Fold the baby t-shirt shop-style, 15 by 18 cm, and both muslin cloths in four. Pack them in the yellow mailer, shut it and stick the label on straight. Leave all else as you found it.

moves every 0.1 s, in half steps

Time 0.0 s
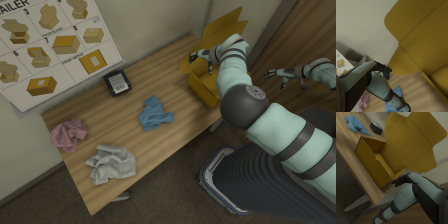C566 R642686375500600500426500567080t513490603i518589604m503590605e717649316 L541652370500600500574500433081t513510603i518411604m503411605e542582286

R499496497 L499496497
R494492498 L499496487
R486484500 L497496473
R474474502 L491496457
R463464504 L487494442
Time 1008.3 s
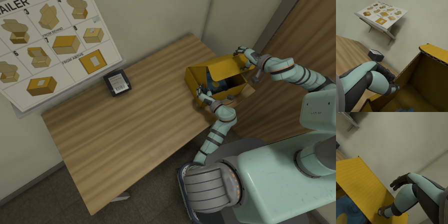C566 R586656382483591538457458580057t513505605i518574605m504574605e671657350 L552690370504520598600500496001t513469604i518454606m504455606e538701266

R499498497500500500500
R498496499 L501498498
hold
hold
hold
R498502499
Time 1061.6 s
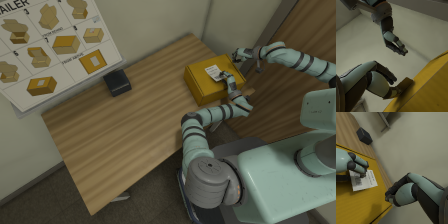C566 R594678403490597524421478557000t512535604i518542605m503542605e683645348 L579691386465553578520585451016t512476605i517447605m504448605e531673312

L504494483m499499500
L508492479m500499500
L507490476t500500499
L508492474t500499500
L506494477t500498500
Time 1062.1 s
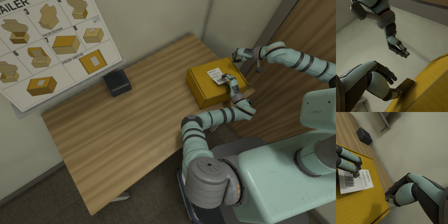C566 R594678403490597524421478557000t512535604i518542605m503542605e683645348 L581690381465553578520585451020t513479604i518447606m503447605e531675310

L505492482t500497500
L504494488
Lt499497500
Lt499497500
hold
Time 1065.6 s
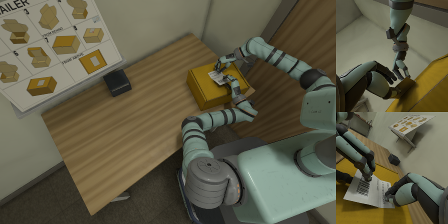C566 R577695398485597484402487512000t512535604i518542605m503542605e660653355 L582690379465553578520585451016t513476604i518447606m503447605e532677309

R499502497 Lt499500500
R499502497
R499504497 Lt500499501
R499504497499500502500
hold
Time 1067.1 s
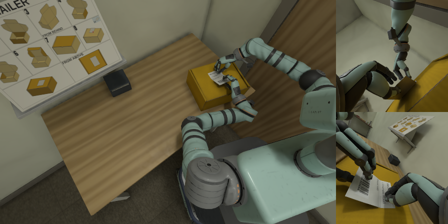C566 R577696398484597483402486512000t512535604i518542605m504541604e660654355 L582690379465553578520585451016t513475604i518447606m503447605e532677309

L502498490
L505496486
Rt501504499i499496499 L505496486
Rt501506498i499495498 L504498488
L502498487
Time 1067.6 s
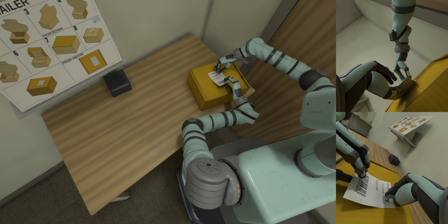C566 R577696398484597483402486512000t512535604i518541605m504541604e660654355 L584690376465553578520585451016t513475604i518447606m503447605e532678308

L502498487
L502498490e501498503
L502498490
L502500490
L502498490
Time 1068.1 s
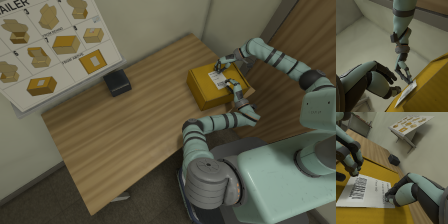C566 R577696398484597483402486512000t512534604i517540605m504541604e660654355 L585690374465553578520585451016t513475604i518447606m503447605e533679307

L500498493
hold
hold
L499496497
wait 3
R499502497 L491484492498504499500t499505500i500495500m500495500
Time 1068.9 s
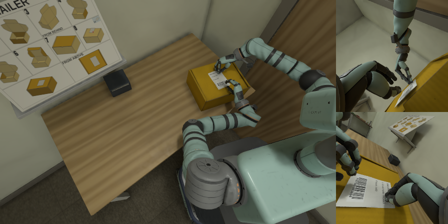C566 R577696398484597483402486512000t512534604i517540605m504541604e660654355 L585690373465553578520585451016t513475604i518447606m503447605e533679307

L481468485495508497500t499511500i500489500m500489500
L470456477493510495500t500516500i500484500m500484500
R499504497 L459454471493512495500t500518500i500482500m500482500
L448464469492514497500t500519500i500482500m500482500e423486502
L443476470491516499500e414480501
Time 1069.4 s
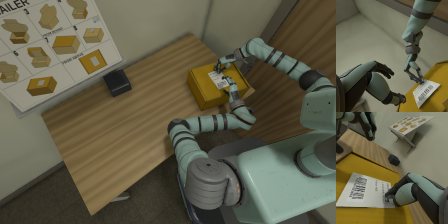C566 R577696398484597483402485512000t511534604i517540605m504541604e660654355 L576681366476559577517581444055t513494605i518426606m503426605e517678307

L436484473491518499500e407474494
L429486475491518499500e400466489
L424488476491516499500e397456484
L424490476491516499500e397444480
L424490476491516499500e396432474
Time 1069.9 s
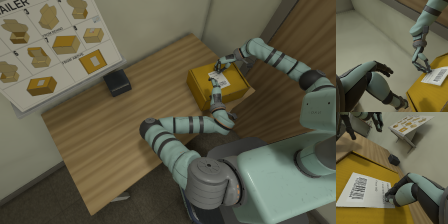C566 R577696398484597483402486512000t511534604i517540605m504541604e660654355 L556677358492566574507575434070t512502604i518420606m503420605e490667303

L424490476491518499500e399420466
L427488479488518499500e406410459
L434486479488518499500e420408454
L453488484492514502500e446426462
L471492489494508501500e468452476
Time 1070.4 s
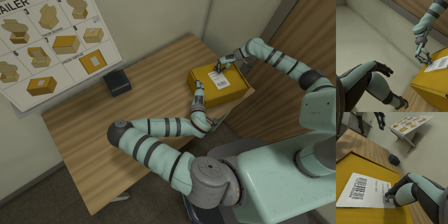C566 R577696398484597484402486512000t511534604i517540605m504541604e660654355 L541675353503572569497569428070t512502604i518420606m503420605e467644291

L480492494494506501500
L483492493494506501500
L496498492493510500500e483514461
L501498491491510499500e489602414
L479490492494508501500e505654367
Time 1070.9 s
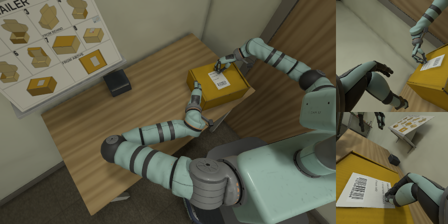C566 R577696398484597483402486512000t511534604i517540605m504541604e660654355 L538675351508577563491564424070t512502604i518420606m503420605e462648280

L454486490496510502500e525648352
L446486487496512502500e523592379
L453484487493512503500e498516426
L465486488492512502500e476462461
L474490489494510501500
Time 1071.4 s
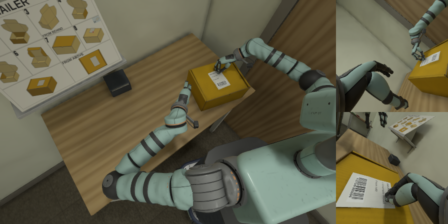C566 R577696398484597483402486512000t511534604i517540605m504541604e660654355 L526671347514581557481558421070t512502604i518420606m503420605e463663253

L485494494497506501500
hold
hold
hold
hold
L503498499
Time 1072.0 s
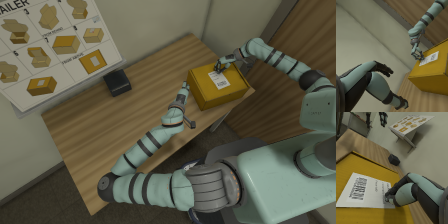C566 R577696398484597483402486512000t511534604i517540605m504541604e660654355 L525671346515582555479557421070t512502604i518420606m503420605e461659252

hold
hold
R502500494501502498500
R501494488505506496500
R500488483506508495500
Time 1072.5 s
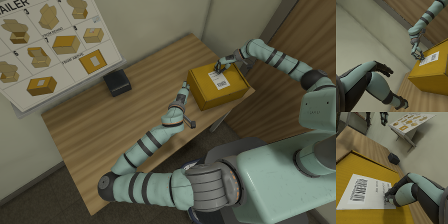C566 R577695397485598486402487515000t511534604i517540605m503542605e661653355 L525671346515582555479557421070t512502604i518420606m503420605e461659252

R499484477506510495500m500499500
R499488473506510495500
R501492471506508495500e520484499
R500500468
R500506468
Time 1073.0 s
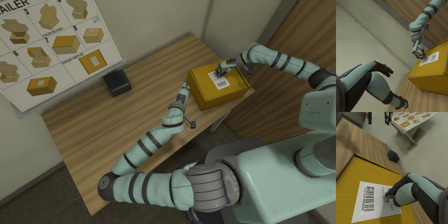C566 R577694391489599492403491521000t511534604i517540605m503541605e668650354 L525671346515582555479557421070t512502604i518420606m503420605e461659252

R501508474
R502508480t502504499i500499499m500501500
R502504487
Rt501503499
R499498497
hold
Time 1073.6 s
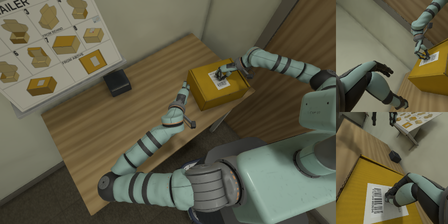C566 R577696386489599492403491520000t511533604i518540605m503542605e669651353 L525671346515582555479557421070t512502604i518420606m503420605e461659252

hold
R501498498i501500500
R501500498
hold
R501502498t502505498i500499499m500499500
Rt502506498
R503504499t502507498i499498499
hold
R504506498498502499500
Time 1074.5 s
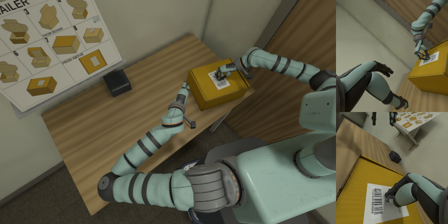C566 R577696386489599492403490520000t511534604i518539604m503542604e669651353 L525671346515582555479557421070t512502604i518420606m503420605e461659252

hold
R503498499500500500500
hold
hold
R501498498
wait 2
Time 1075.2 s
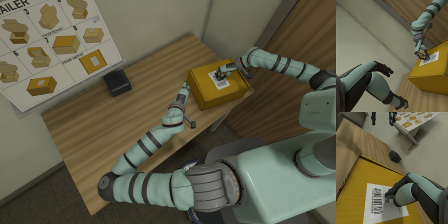C566 R577696387489599492403491521000t511534604i518539604m503541604e669651353 L525671346515582555479557421070t512502604i518420606m503420605e461659252

R503494495t502507498
R505488489t502504499i499500500m500501500
R509484484
R509482480i500501500
R510488478i501499500
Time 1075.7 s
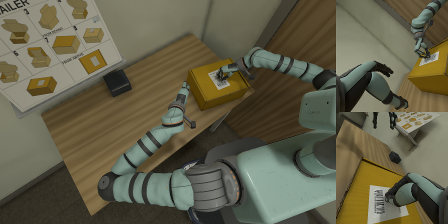C566 R578694384489599492403491521000t511534604i517540605m503543605e672649353 L525671346515582555479557421070t512502604i518420606m503420605e461659252

R510494478500498500500m500499500
R512500479t501503499
R512506479t501503499
R509508480i499499499
R507506486
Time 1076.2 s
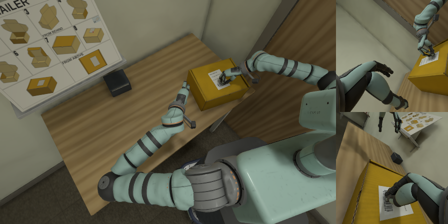C566 R581695379489599492403491520000t511534604i518541605m503542605e676650351 L525671346515582555479557421070t512502604i518420606m503420605e461659252

R504504491
hold
hold
hold
hold
R500500500
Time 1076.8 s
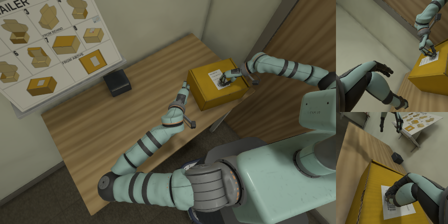C566 R582696378489599492402491520000t511535604i518542605m503542605e677650350 L525671346515582555479557421070t512502604i518420606m503420605e461659252

R500502500
R501502498
R501502498499500502500
R501502498
R501502498
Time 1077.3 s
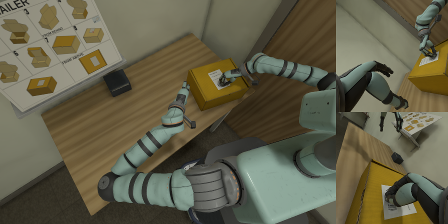C566 R581697378488599491403490520000t511535604i518542605m503542604e676651350 L525671346515582555479557421070t512502604i518420606m503420605e461659252

R501504498
hold
R503504499t502505499i499496499
Rt502506498i499495498
R501498498
Rt502506498i500495498m500499500
hold
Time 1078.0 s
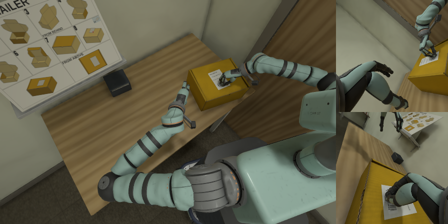C566 R581697378488599491403490520000t511535604i517541605m503541604e676651350 L525671346515582555479557421070t512502604i518420606m503420605e461659252

hold
hold
hold
R501484498
R501468498t501499501i500503501m500506502
R501454498t501480504i501521504m499519504
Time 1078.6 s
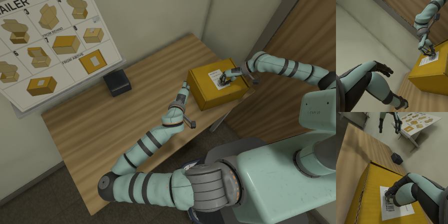C566 R581694378488599491403490520000t511535604i518542605m503543605e677649351 L525671346515582555479557421070t512502604i518420606m503420605e461659252

R501444498t501463502i500539502m499536502
R499444497503506502500t501461499i499536500m500537499
R499450497508514503500i499526497
R499452497509518504500m501513497
R499454497509520504500t500495499i500507498
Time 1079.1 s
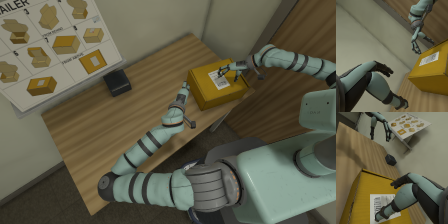C566 R581681378486599496404488527072t513496605i518580607m503582606e679642351 L525671346515582555479557421070t512502604i518420606m503420605e461659252

R498456496510522502500
R497456498512522504500
R496458499512520504500
R494460498509520504500
R491462499509520504500
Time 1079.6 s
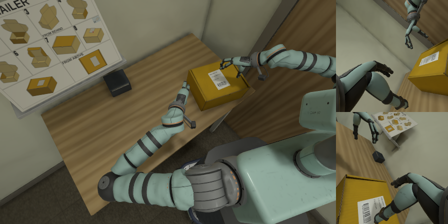C566 R580669378483598510413480545077t513493604i518582606m503585605e680637352 L525671346515582555479557421070t512502604i518420606m503420605e461659252

R491464499512520504500
R491466499512522504500
R490468500509522504500
R488470499509520504500
R487472501510520502500
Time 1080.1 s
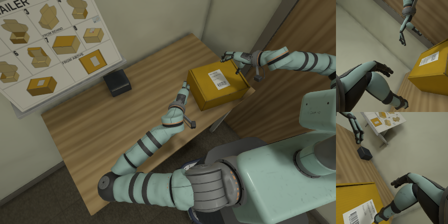C566 R577661379482596522423473558078t513493604i518582606m503585605e676635354 L525671346515582555479557421070t512502604i518420606m503420605e461659252

R487478501512520504500
R486480500512520504500
R488486499508518503500
R493490500506512502500
hold
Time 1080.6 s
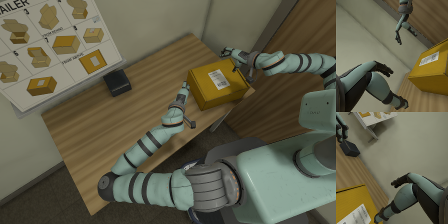C566 R573656380485593534436464568078t513493604i518583606m503585605e669636357 L525671346515582555479557421070t512502604i518420606m503420605e461659252

R501496498
hold
hold
hold
hold
